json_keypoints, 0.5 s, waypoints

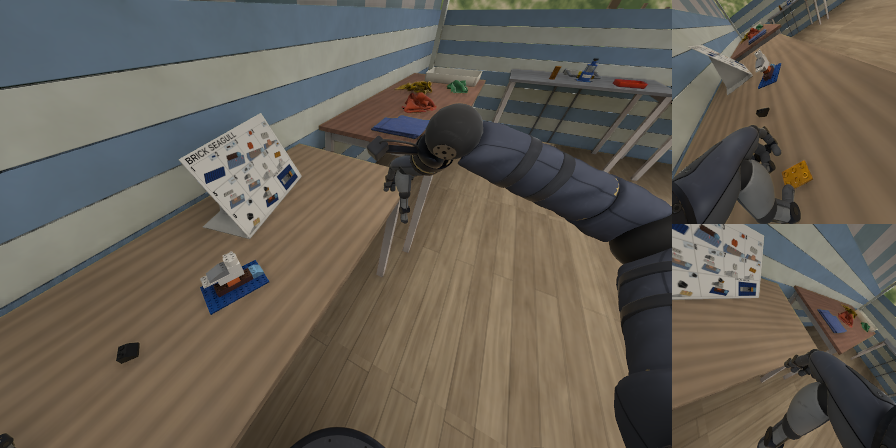R 547 -196 242, 0 0 -100, 100 0 0, 96, tips 15 -12 123, 21 106 124, 4 106 125, -13 107 122, -28 104 102. L 186 517 35, -5 -11 -99, -84 55 -2, 28, tips 16 -17 106, 16 -76 107, 6 -43 74, -10 -41 66, -21 -39 60. Base. Camera 133 -10 562, 74 -8 -67, -11 -99 0
{"right": {"points": [547.2, -195.6, 361.7, 489.2, -195.6, 241.7, 605.2, -195.6, 241.7], "thumb": [14.9, -12.0, 123.1], "index": [21.1, 105.6, 124.2], "middle": [3.9, 106.3, 125.3], "ring": [-12.5, 106.7, 121.6], "little": [-28.2, 104.3, 102.2]}, "left": {"points": [192.4, 530.8, 154.0, 166.2, 530.3, 34.5, 206.1, 504.2, 35.4], "thumb": [15.7, -17.2, 106.5], "index": [16.2, -76.4, 107.5], "middle": [6.2, -43.4, 74.3], "ring": [-9.6, -40.5, 66.3], "little": [-21.3, -39.2, 59.7]}, "base": [0.0, 0.0, 0.000]}

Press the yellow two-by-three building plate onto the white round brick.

{"right": {"points": [547.3, -195.4, 361.6, 489.3, -195.6, 241.6, 605.3, -195.6, 241.6]}, "left": {"points": [193.4, 530.9, 131.4, 167.4, 530.3, 11.9, 206.8, 504.6, 12.7], "thumb": [15.9, -16.7, 106.8], "index": [16.0, -75.8, 107.5], "middle": [6.2, -43.2, 75.1], "ring": [-9.8, -39.8, 66.5], "little": [-20.8, -38.6, 60.0]}, "base": [0.3, 0.0, -0.001]}
